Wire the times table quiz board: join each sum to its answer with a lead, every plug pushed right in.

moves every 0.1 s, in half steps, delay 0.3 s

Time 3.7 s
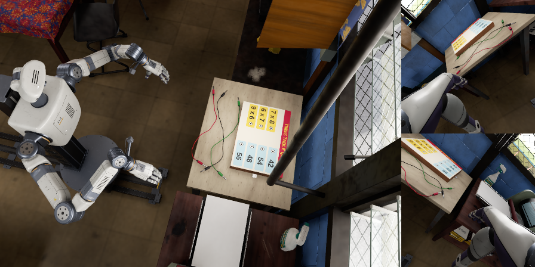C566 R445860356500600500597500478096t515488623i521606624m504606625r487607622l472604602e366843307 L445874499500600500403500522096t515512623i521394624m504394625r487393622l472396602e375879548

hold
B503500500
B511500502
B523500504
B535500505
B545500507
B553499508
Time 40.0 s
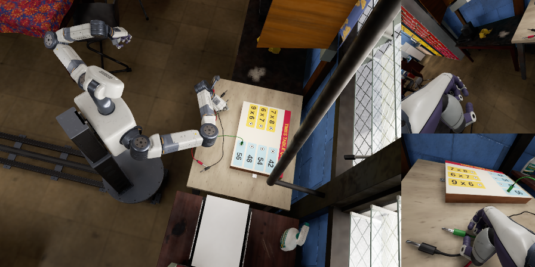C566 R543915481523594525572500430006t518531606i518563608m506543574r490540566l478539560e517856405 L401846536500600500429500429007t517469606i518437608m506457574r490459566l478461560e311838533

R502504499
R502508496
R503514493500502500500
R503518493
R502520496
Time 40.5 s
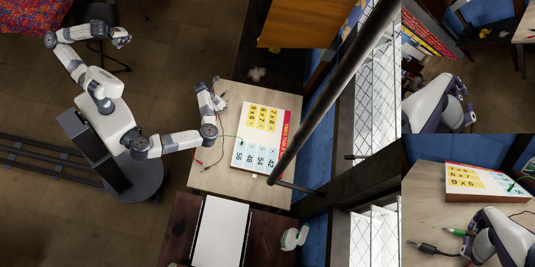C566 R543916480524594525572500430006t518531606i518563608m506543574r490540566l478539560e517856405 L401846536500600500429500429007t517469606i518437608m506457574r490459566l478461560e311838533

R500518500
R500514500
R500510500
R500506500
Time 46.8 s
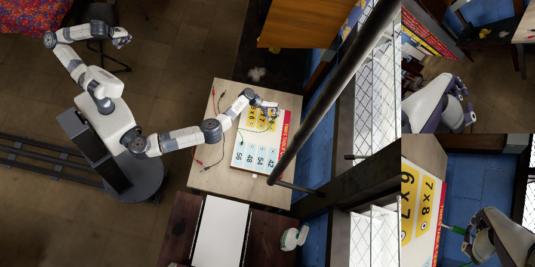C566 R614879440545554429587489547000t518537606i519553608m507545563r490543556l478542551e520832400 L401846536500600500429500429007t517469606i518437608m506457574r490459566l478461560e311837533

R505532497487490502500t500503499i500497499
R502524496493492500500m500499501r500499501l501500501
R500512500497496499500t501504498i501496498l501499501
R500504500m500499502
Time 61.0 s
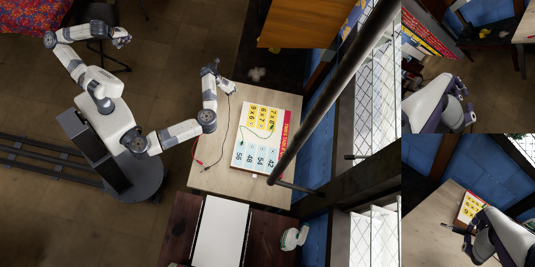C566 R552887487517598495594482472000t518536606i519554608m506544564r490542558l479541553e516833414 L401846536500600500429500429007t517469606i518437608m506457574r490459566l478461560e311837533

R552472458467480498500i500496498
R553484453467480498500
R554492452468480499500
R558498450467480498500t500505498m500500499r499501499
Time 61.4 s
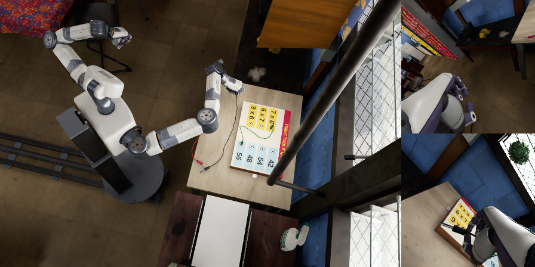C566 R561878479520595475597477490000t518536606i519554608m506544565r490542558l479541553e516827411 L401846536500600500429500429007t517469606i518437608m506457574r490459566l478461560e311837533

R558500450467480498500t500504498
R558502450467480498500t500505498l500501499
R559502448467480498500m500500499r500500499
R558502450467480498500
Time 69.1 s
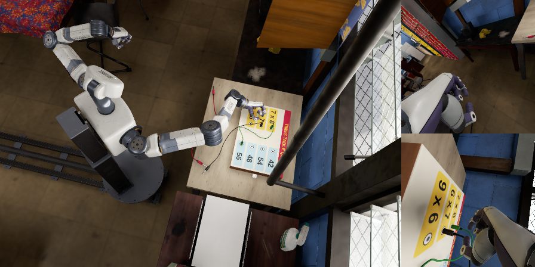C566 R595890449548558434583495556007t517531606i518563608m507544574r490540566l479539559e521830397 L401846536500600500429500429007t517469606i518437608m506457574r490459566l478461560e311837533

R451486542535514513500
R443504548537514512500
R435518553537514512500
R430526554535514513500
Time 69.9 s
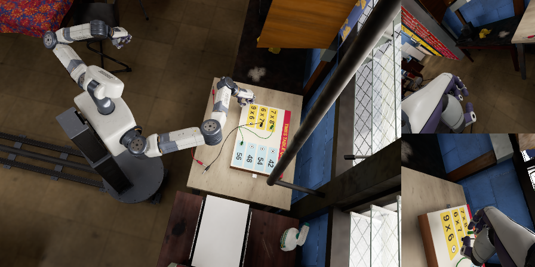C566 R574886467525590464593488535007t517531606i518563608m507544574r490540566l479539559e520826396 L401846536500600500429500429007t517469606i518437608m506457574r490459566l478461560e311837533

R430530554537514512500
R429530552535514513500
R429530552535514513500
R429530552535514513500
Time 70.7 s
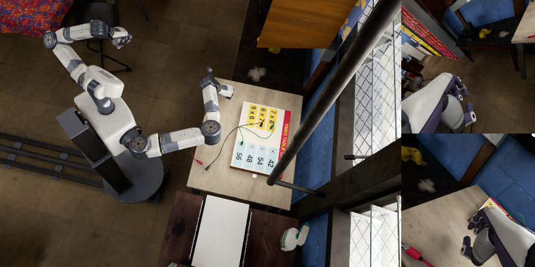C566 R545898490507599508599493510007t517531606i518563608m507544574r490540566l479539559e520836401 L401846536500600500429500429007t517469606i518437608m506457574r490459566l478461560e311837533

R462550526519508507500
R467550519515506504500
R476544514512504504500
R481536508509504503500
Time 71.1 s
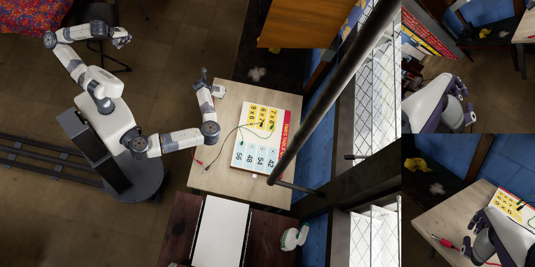C566 R535906498502596526600497502007t517531606i518563608m507544574r490540566l479539559e519844403 L401846536500600500429500429007t517469606i518437608m506457574r490459566l478461560e311837533

R489522505
R495510503
hold
hold
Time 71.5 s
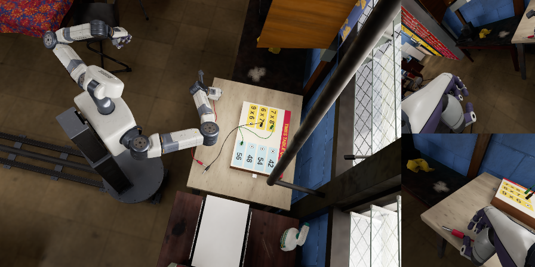C566 R530915501500594533600500499007t517531606i518563608m507544574r490540566l479539559e518850405 L401846536500600500429500429007t517469606i518437608m506457574r490459566l478461560e311837533

hold
R502504499
R502510499503498501500
R503516498
R503520498
R502520499
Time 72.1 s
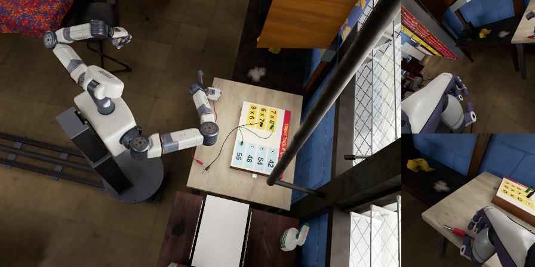C566 R529915501500594534600500499007t517531606i518563608m507544574r490540566l479539559e518851405 L401846536500600500429500429007t517469606i518437608m506457574r490459566l478461560e311837533

R500518500
R500514500
R500510500
hold
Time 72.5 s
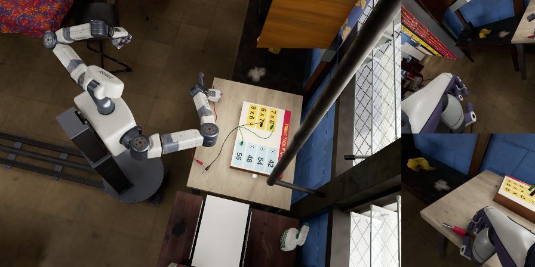C566 R530919501500594535600500500007t517531606i518563608m507544574r490540566l479539559e518853405 L401846536500600500429500429007t517469606i518437608m506457574r490459566l478461560e311837533

hold
hold
Rt500505500i500495500
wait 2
Ri501495500
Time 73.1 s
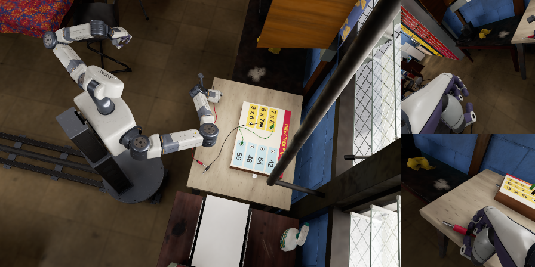C566 R530921501500594535600500500007t517531606i518563608m507544574r490540566l479539559e518854405 L401846536500600500429500429007t517469606i518437608m506457574r490459566l478461560e311837533

hold
Rt500496500i501495500
Rt500499500i500499500
Rt500503498i500498498m500500498r500500498l500500499
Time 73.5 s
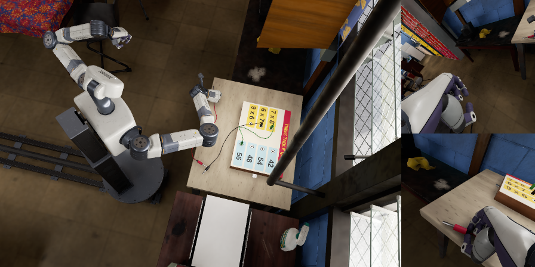C566 R530921501500594535600500500000t518536606i518557608m507544574r490540566l479539559e518854405 L401846536500600500429500429007t517469606i518437608m506457574r490459566l478461560e311837533

Rt501507497i501496497m500500497r500500497l500500497
Rt501507497m500500497l501500497
Ri501495498m500500497r500500497
R500496500t500502499i500497499m500500497r500500497l501501498
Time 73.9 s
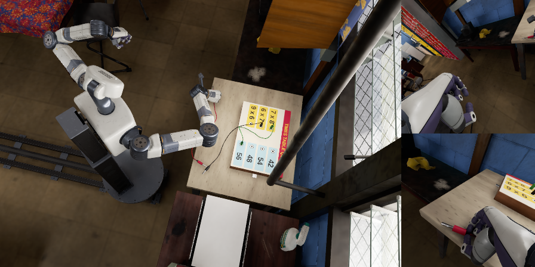C566 R530921501500594535600500500000t518535606i519554607m507544574r490540565l479539559e518854405 L401846536500600500429500429007t517469606i518437608m506457574r490459566l478461560e311837533

R500490500t500502500i500498500m500500497l500500498
R500480500i500497499m500500497r500500497l500500498
R500470500m500500497r500501498l500501498
R500462500m500500497
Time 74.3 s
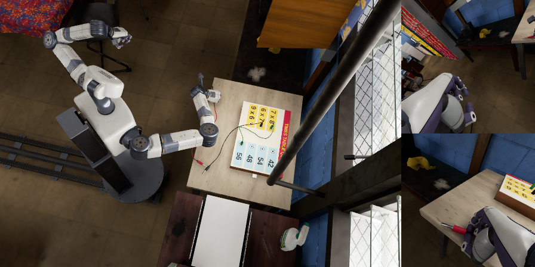C566 R530921501500594535600500500000t518537605i520554607m507544570r490540562l479539556e518854405 L401846536500600500429500429007t517469606i518437608m506457574r490459566l478461560e311837533

R500464500
R502470499t500503499r499501499
R502480499
hold
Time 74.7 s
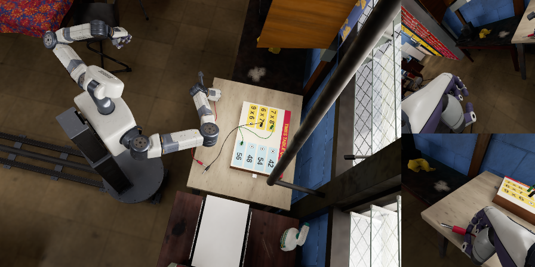C566 R530916501500594535600500500000t518536606i519554607m507544566r490541559l479540553e518851404 L401846536500600500429500429007t517469606i518437608m506457574r490459566l478461560e311837533

hold
hold
R500482500494498499500
R503462498488496496500
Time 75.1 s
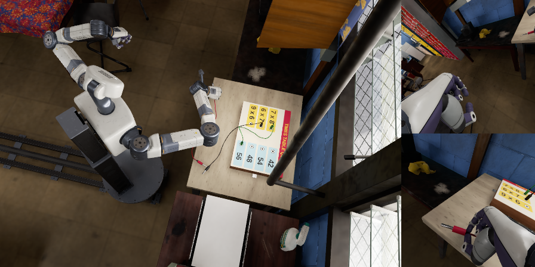C566 R530911501500594535600500499000t517536606i519554607m507544565r490541558l479541553e519849404 L401846536500600500429500429007t517469606i518437608m506457574r490459566l478461560e311837533

R508440494481492493500
R514430488476490492500
R526424481470488491500
R533426473466488489500
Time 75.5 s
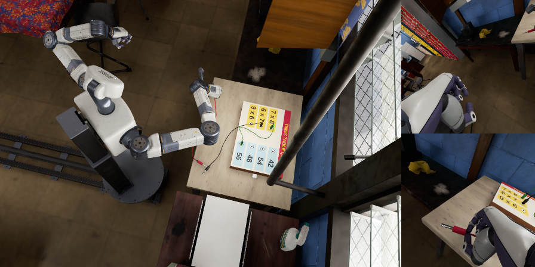C566 R530906500501595530600499501000t517536606i519554608m507544565r490541558l479541553e519847404 L401846536500600500429500429007t517469606i518437608m506457574r490459566l478461560e311837533

R542432465465488487500
R545440460465488487500
R548444456463488488500
R549448455463488488500
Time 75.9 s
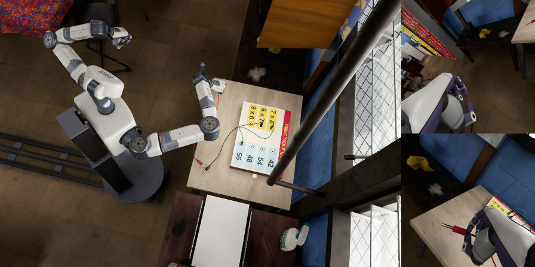C566 R536892495506599510599493510000t517536606i519554608m507544565r490541558l479541553e519836405 L401846536500600500429500429007t517469606i518437608m506457574r490459566l478461560e311837533

R553454453463488488500
R553464450465486487500
R557476448465486487500
R560486443465486487500
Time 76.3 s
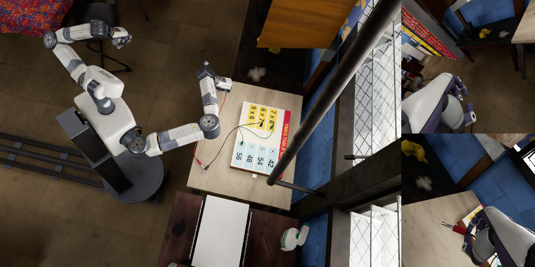C566 R546881486514598486597489521000t517536606i519554608m507544565r490541558l479541553e518827404 L401846536500600500429500429007t517469606i518437608m506457574r490459566l478461560e311837533

R564496441465488487500
R565502440465488487500i501496498r500501499
R564504441465488487500
R564502438463488488500i500497499l500500499
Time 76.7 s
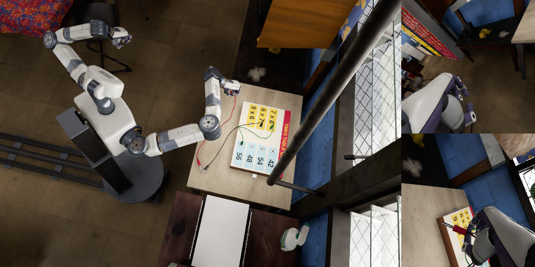C566 R558876474525590465593487533000t517536606i519554608m507544565r490541558l479541553e519822401 L401846536500600500429500429007t517469606i518437608m506457574r490459566l478461560e311837533

R564504438463488488500t500504498i500496498
R563506439465486487500
R557514445465486487500t501504498
R550522452465488487500t501505498i501495498m500501499r500501499l500501499
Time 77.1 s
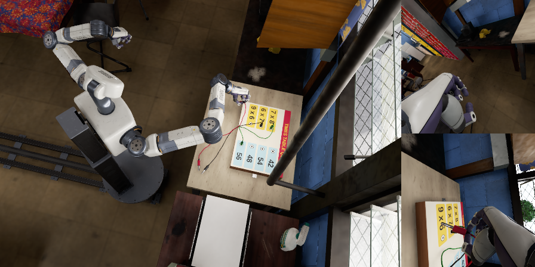C566 R571876461535576446589490544000t517536606i519554608m507544565r490542558l478541552e519821396 L401846536500600500429500429007t517469606i518437608m506457574r490459566l478461560e311837533

R539534462466488489500t501504499i501497499l500501500
R527542472469488489500
R517546482473490492500i500496498m500500501r500499501
R511544491478492493500i500496498
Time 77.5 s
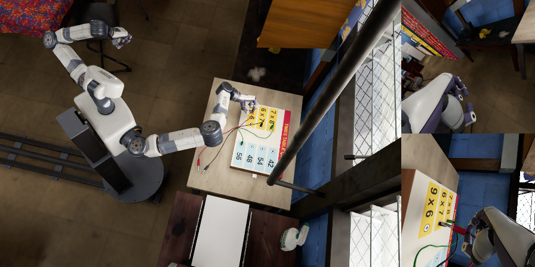C566 R583879449547558433584494554000t517536606i519553608m507544564r490543557l478541552e520822393 L401846536500600500429500429007t517469606i518437608m506457574r490459566l478461560e311837533

R505534497487494494500
R502526499492496496500
hold
hold
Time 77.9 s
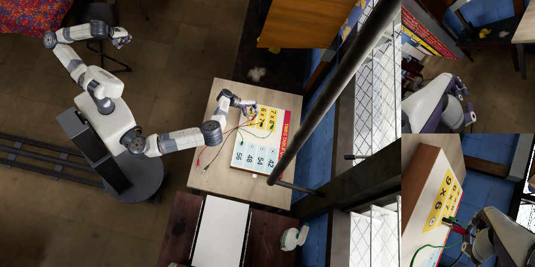C566 R587887446554543427580500560000t518537606i519554608m507545565r490542558l478542552e520826395 L401846536500600500429500429007t517469606i518437608m506457574r490459566l478461560e311837533

hold
R497504499
R496508498
R498510497
R499506498
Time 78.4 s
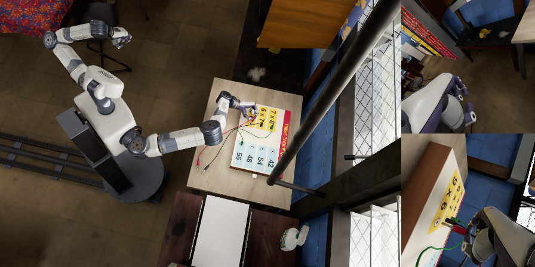C566 R587889446555540427580500561000t518537606i519554608m507545565r490542558l478542552e520828397 L401846536500600500429500429007t517469606i518437608m506457574r490459566l478461560e311837533

R499506498
R500506500
R500510500
R498510501
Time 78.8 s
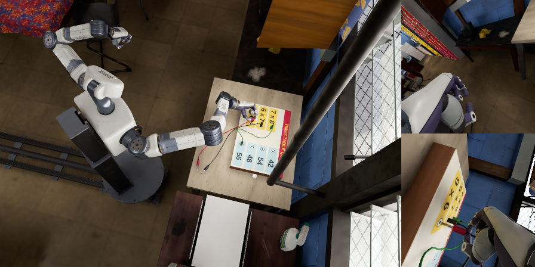C566 R586891445555540427580500561000t518537606i519554608m507545565r490542558l478542552e521828396 L401846536500600500429500429007t517469606i518437608m506457574r490459566l478461560e311837533

R497510502501500502500
R494510502503500505500
R494512502506500506500
R496516501506500506500
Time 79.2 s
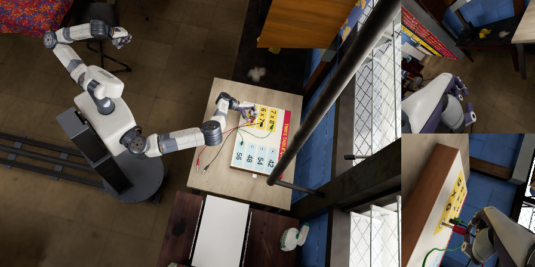C566 R586892445555541427580500560000t518537606i519554608m507545565r490542558l478542552e521829397 L401846536500600500429500429007t517469606i518437608m506457574r490459566l478461560e311837533

R498518501505500504500
R500520500
R502520499t500505497i501495497m500500499r500501499
R500516500t500506497i501494497
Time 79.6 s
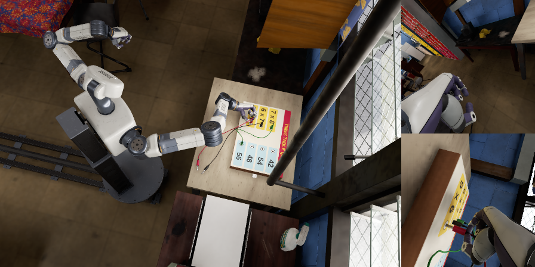C566 R585894446554544429580500561000t517537606i519554608m507545565r490542558l478542552e521830396 L401846536500600500429500429007t517469606i518437608m506457574r490459566l478461560e311837533

R499514498t501507496i501493496m500500498l500500499
Rt501508496r500500499
Ri502492495
hold
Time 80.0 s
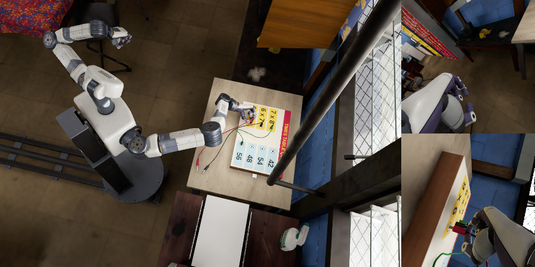C566 R585897446554546429580500560000t517537606i519554608m507545564r490543557l478542552e521831396 L401846536500600500429500429007t517469606i518437608m506457574r490459566l478461560e311837533

hold
R500512500
hold
hold
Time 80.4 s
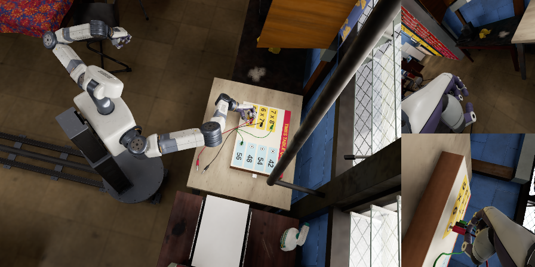C566 R585897446554546429580499560000t518537606i520554608m507545563r490543556l478542551e521831396 L401846536500600500429500429007t517469606i518437608m506457574r490459566l478461560e311837533

R497514499
R497522499
R497528499
R500530500
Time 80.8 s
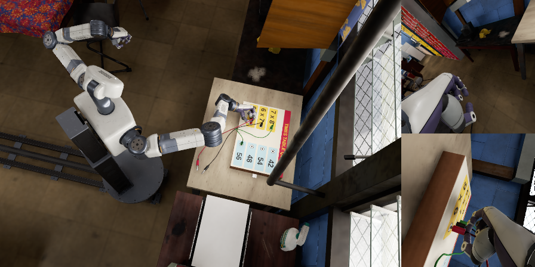C566 R585897446554546429580499560000t518537606i521554608m507545563r490543556l478542551e521832396 L401846536500600500429500429007t517469606i518437608m506457574r490459566l478461560e311837533

R498526501
hold
hold
R498522501
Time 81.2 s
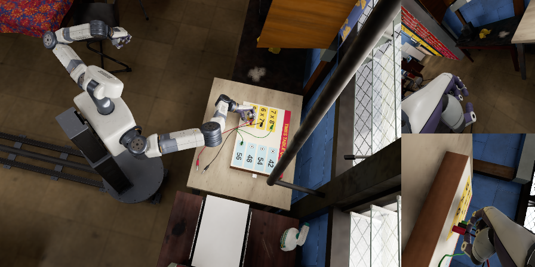C566 R585899446554545429580499560000t518537606i521554608m507545563r490543556l478542551e521833397 L401846536500600500429500429007t517469606i518437608m506457574r490459566l478461560e311837533

R498516501
R498506501
R498504501
hold
hold
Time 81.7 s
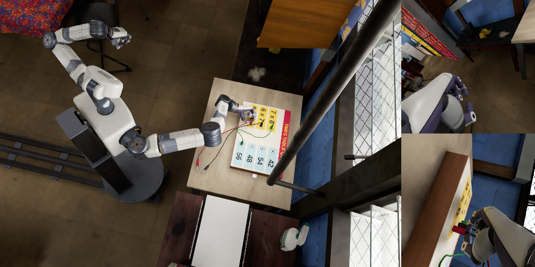C566 R585899446554546429580499560000t518537606i521554608m507545563r490543556l478542551e521833397 L400846536500600500429500429007t517469606i518437608m506457574r490459566l478461560e311837533

hold
R498504501t500506497i499494496m500500502r500500501l501500501
Rt500500499i499501498m500499506r500499502
Rt499495502i498507500m500498508r500499505l501497505
Rt500494501i499509500m500499506l501498507
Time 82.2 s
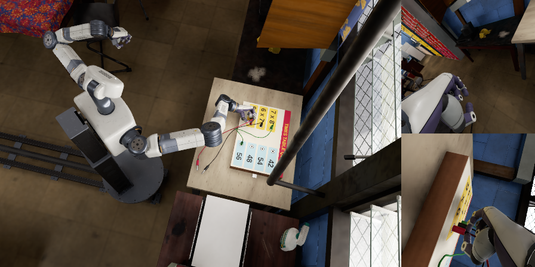C566 R585899446554546429580500560000t518537606i521554608m507545563r490543556l478542551e521832397 L401846536500600500429500429007t517469606i518437608m506457574r490459566l478461560e311837533

Rt500494501i498508501m499500506r500499503
Rt500497499i499503500r500500502
Rt500500499r500500502l500500502
Rt500501500r500500502
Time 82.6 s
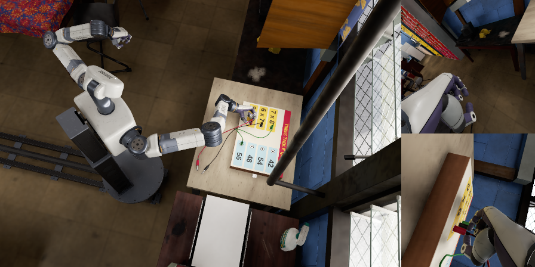C566 R585899446554546429580500561003t517533607i518560608m507543570r490541561l479539556e521832397 L401846536500600500429500429007t517469606i518437608m506457574r490459566l478461560e311837533

R500498500r500500502
Rr500500502
R500496500
R500496500r500499501
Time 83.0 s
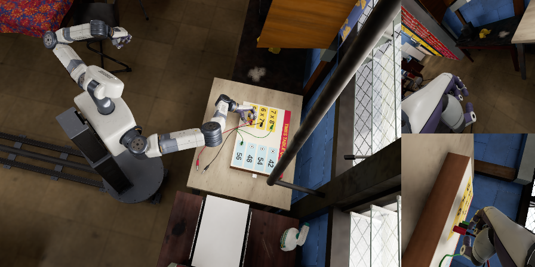C566 R585899446554546429580500561007t517531606i518563608m506543574r490541563l479539560e521832397 L401846536500600500429500429007t517469606i518437608m506457574r490459566l478461560e311837533

R498492504501500502500r500499501
R494488509
R488480515505500504500
R483470521509500506500
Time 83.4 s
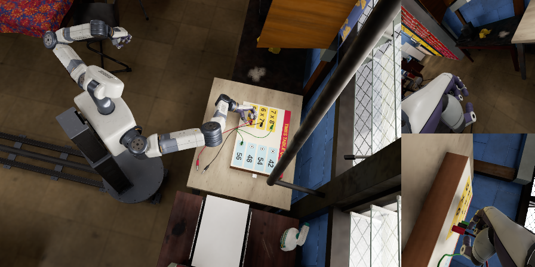C566 R585899446554546429580500561006t517532607i518563608m506543574r490541566l479539560e521832397 L401846536500600500429500429007t517469606i518437608m506457574r490459566l478461560e311837533

R478454529514502510500
R475442531518502512500
R469434526522502514500
R464432514526502517500
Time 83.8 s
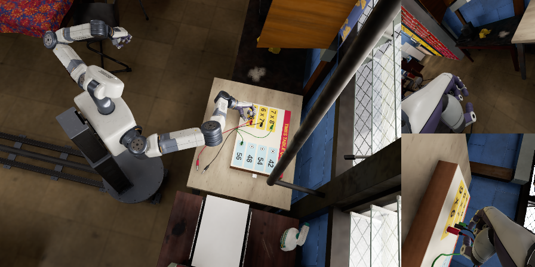C566 R583894449552551431580500561006t517532607i518563608m506543574r490540566l479539560e521830397 L401846536500600500429500429007t517469606i518437608m506457574r490459566l478461560e311837533

R453434495527502518500
R445438474527502518500
R435446452525502519500
R427454438525502519500
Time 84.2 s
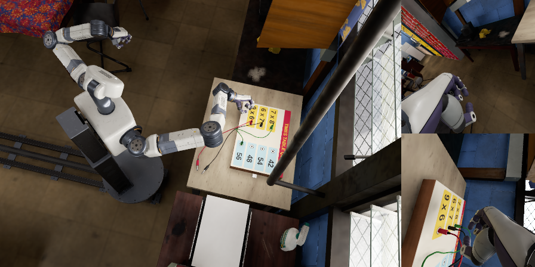C566 R576882454545566440580499559006t517532607i518563608m506543574r490540566l479539560e520823392 L401847536500600500429500429007t517469606i518437608m506457574r490459566l478461560e311837533

R423458428524502518500
R422458427524502518500
R424458426522504519500
R424458426522504519500
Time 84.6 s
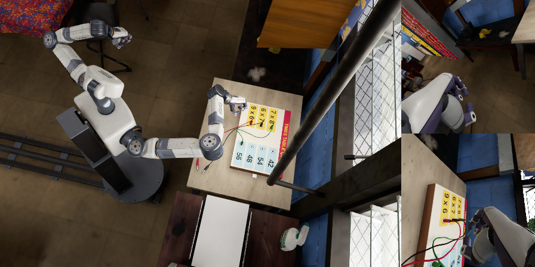C566 R562872445536581453581499559006t517532607i518563608m506543574r490540566l479539560e520817375 L401846536500600500429500429007t517469606i518437608m506457574r490459566l478461560e311837533

R424460426522502519500
R422460427524502518500
R422460427524502518500
R424460426522502519500
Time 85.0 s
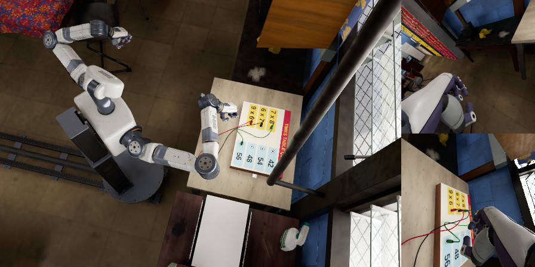C566 R546864431525591466582499557006t517532607i518563608m506543574r490540566l479539560e515818352 L401846536500600500429500429007t517469606i518437608m506457574r490459566l478461560e311837533

R424460426522502519500
R424460426522504519500
R427462431521502517500
R435468438520502516500
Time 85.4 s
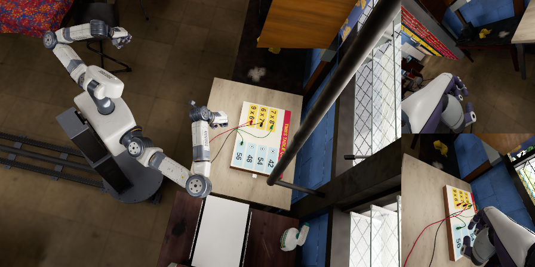C566 R530856417514597482582499557006t517532607i518563608m506543574r490540566l479539560e506824332 L401846536500600500429500429007t517469606i518437608m506457574r490459566l478461560e311837533

R447474449516502513500
R460480462512502511500
R478488478
hold
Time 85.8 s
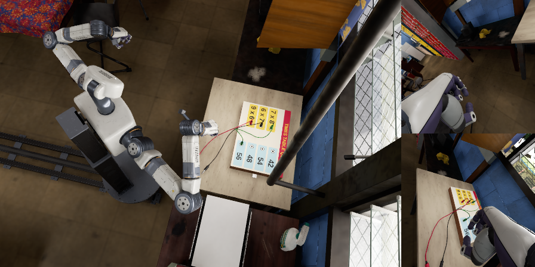C566 R516849404504600496583499555006t517532607i518563608m506543574r490540566l479539560e495835318 L401846536500600500429500429007t517469606i518437608m506457574r490459566l478461560e311837533

hold
hold
hold
B500500498
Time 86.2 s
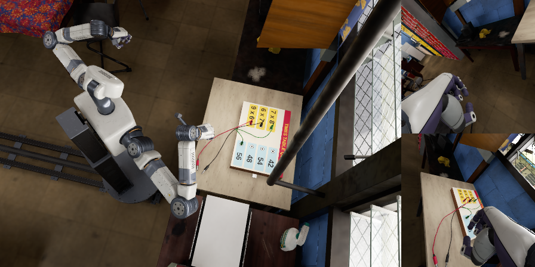C566 R512846401500600500584500555006t517532607i518563608m506543574r490540566l479539560e491839314 L401846536500600500429500429007t517469606i518437608m506457574r490459566l478461560e311837533

B500500493
B500500484
B500500474
R500500497 B500500464
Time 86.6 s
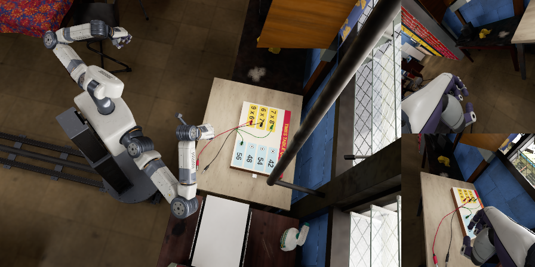C566 R511846400500600500584500554006t517532607i518563608m506543574r490540566l479539560e491839314 L401846536500600500429500430007t517469606i518437608m506457574r490459566l478461560e311837533

B500500455
B500500448
B500500441
B500500433
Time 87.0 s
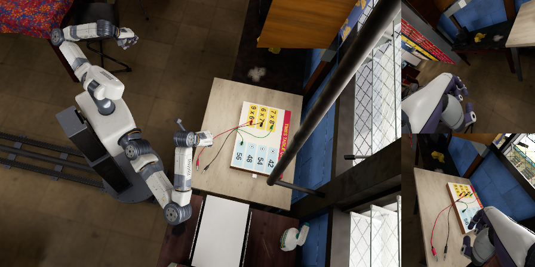C566 R510846390500600500588500547006t517532607i518563608m506543574r490540566l479539560e484839307 L412846535500600500423500436007t517469606i518437608m506457574r490459566l478461560e319837538

B500500427
B500500423
B500500420
B500500417
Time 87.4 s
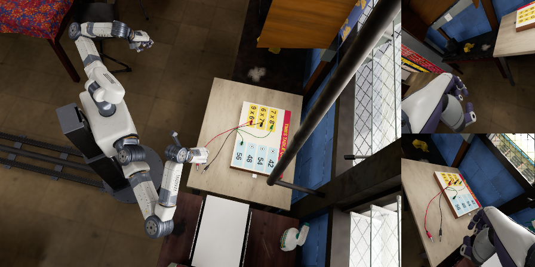C566 R504846368500600500595500531006t517532607i518563608m506543574r490540566l479539560e464839293 L433847529500600500413500451007t517469606i518437608m506457574r490459566l478461560e341837548

B500500415
B500500415
B500500416
B500500419
